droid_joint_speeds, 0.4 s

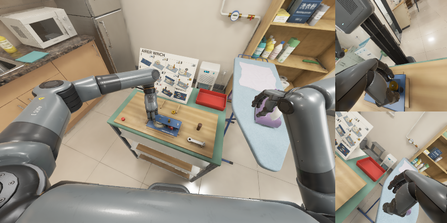R joints -1 42 14 138 36 -99 30, 461 -366 233, 0 1 -100, 99 -17 0, 38, tips 17 19 124, 26 74 125, 6 74 125, -13 40 67. L joints 68 45 -74 83 115 -94 -114, 510 136 74, 1 0 -100, 95 30 1, 39, tips 17 -18 123, 26 -74 124, 6 -74 124, -13 -41 62. Torso joints 728. Camera 125 6 615, 61 5 -79, 8 -100 0

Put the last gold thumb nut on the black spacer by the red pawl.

[0.01, 0.00, 0.00, 0.00, 0.00, -0.01, 0.01, 0.60, 0.000, 0.000, 0.000, 0.000, 0.000, 0.000, 0.000, 0.000, 0.000, 0.000, 0.000, 0.000, 0.03, 0.13, 0.05, 0.08, 0.16, 0.21, 0.42, 0.60, 0.000, -0.003, 0.002, 0.000, 0.000, 0.000, 0.000, 0.000, 0.000, 0.000, 0.001, 0.004, -0.003]
